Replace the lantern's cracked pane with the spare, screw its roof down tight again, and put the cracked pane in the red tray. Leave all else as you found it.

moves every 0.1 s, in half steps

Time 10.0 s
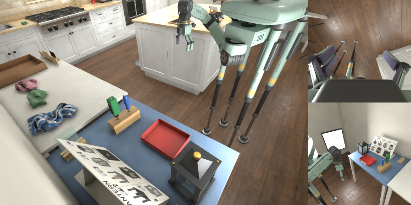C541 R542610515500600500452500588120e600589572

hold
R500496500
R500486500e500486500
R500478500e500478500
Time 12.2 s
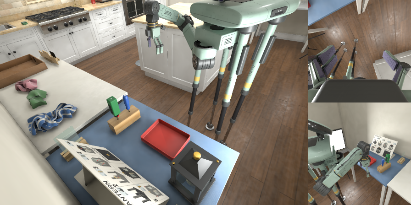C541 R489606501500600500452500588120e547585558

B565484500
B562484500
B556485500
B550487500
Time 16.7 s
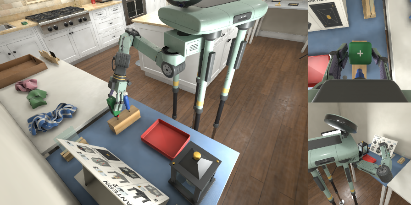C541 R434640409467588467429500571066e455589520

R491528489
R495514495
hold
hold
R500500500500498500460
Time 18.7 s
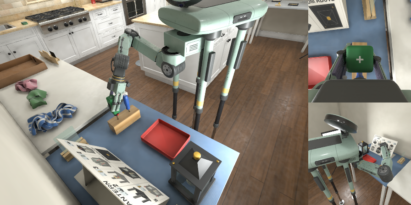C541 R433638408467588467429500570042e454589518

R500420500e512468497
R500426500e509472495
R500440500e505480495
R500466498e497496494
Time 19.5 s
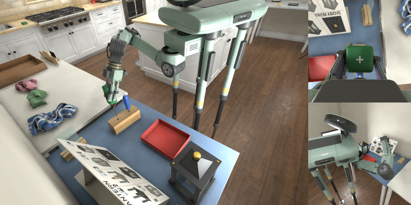C541 R433622408467588466429500570042e454586517

hold
hold
hold
R520490486500498500500
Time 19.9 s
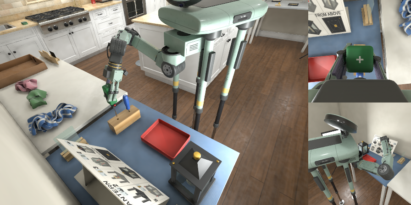C541 R433622408467588467429500570042e454587517

R545482469
R565474452500496500500e472480447
R574470443500494500500e459488428
R578470441500494500500e451496411
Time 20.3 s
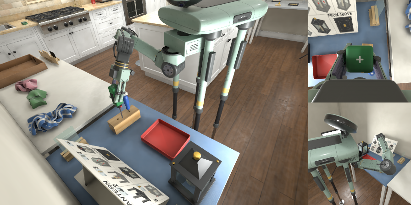C541 R444618400467588466427500569042e448583506

R580470440500494500500e459488406
R581468438500494498500e464486395
R581466438e476476394
R580468440500494500500e481482387
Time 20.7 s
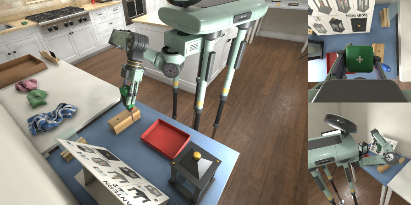C541 R463611386469588465425500566042e441579485

R580468440500494500500e493474392
R580470440500494500500e501474391
R580470440500494500500e507476390
R581470438500494500500e518474393
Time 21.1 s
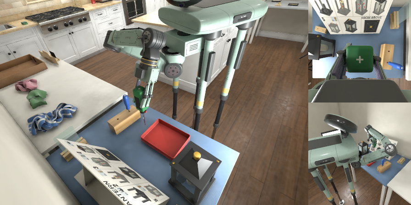C541 R480604373471589464422499563042e441574461

R581472438500494500500e523482389
R583472438498494500500e532482394
R583472438498494498500e538486393
R583474438498494500500e542490396
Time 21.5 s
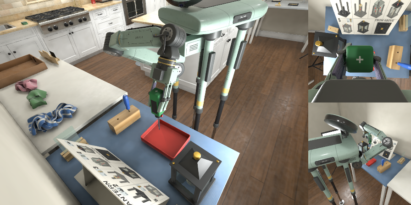C541 R497599360472589463420500559042e447570438

R581476438500494500500
R583476438500494500500e558490409
R583476438498494500500e560500408
R583482438498494500500
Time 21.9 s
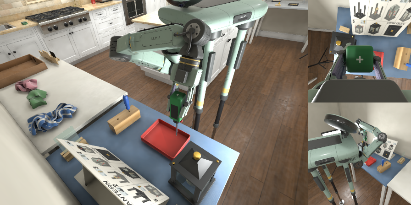C541 R515594347474589462417499556042e460568418

R583488436498494500500
R583492438498494498500e570502429
R585498436498494498500e572518425
R581508438500494500500
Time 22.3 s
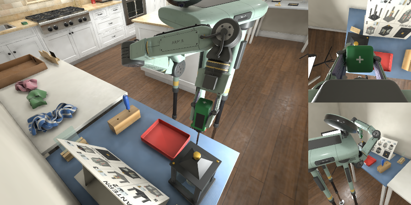C541 R533593334475589461415500553042e475569402

R580512440500494500500
R567512450498494500500
R550512462
R526508479
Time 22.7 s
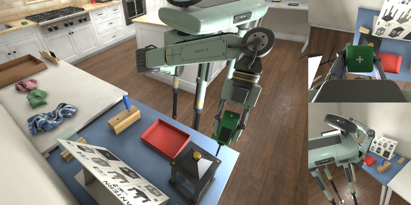C541 R546595324476589461414499550042e490571392

R507502493498498498500
hold
hold
hold
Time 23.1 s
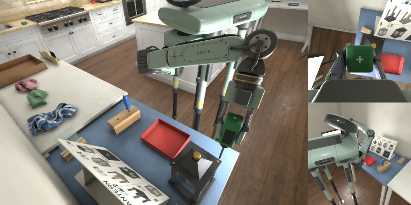C541 R548596322477589460413500550042e490571392

hold
hold
R500508504
R501518506
R500520504
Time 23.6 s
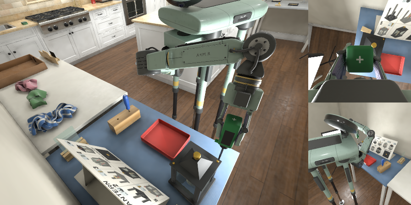C541 R548599323477589460413500549042e489572391

R498516502e494502501
R500510502e496498502
R500508502
R500508500
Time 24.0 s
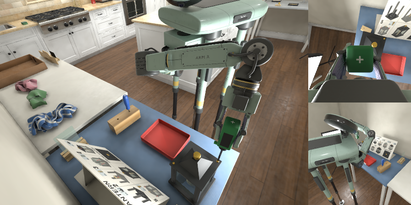C541 R548601323477589460413500550042e488573392

R498510498
R500512498
R500516496
hold
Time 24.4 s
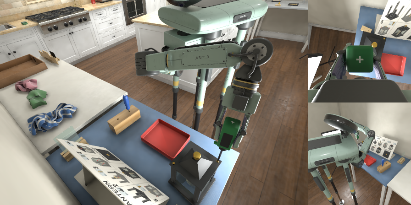C541 R548601323477589460413500550042e488573391

hold
hold
hold
R498516496
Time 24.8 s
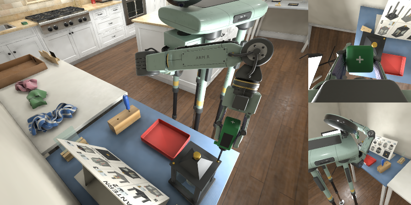C541 R548601323477589460413500550042e488573391

hold
hold
R498516496
hold
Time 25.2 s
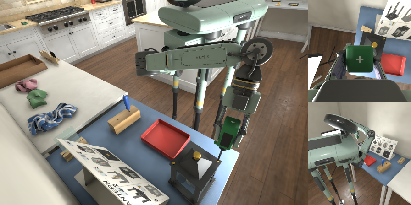C541 R548601323477589460413500550042e488573391

hold
R500516496
hold
hold
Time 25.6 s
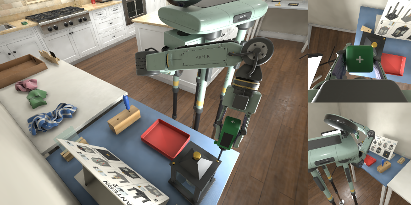C541 R548601323477589460413500550042e488573391

R498516496
hold
hold
hold
